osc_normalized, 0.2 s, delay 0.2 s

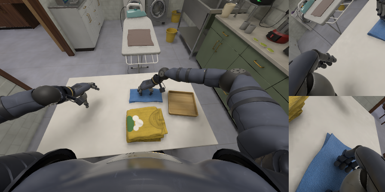R 523 -10 23, 0 2 -100, -1 100 2, 52, tips 15 14 125, 21 80 125, 4 81 125, -12 81 122, -27 83 109. L 416 302 151, 8 1 -100, -96 26 -8, 96, tips 16 12 123, 21 -106 124, 4 -106 125, -13 -107 122, -28 -104 102. Base. Head 0 57. Camera 120 0 622, 54 0 -84, 0 -100 0

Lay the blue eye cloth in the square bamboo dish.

[-0.002, -0.004, -0.008, 0.000, 0.000, 0.000, -0.07, -0.001, 0.009, 0.000, 0.000, 0.000, 0.000, 0.000, 0.000, 0.000, 0.000, -0.022, 0.000, 0.000, -0.019, 0.000, 0.000, 0.000, 0.000, 0.000, 0.000, 0.000, -0.99, 0.000, 0.000, 0.000, 0.000, 0.000, 0.000, 0.000, 0.000, 0.000, 0.000, 0.000, 0.000, 0.000, 0.000, 0.000, 0.000, 0.000, 0.000, 0.000, 0.000]
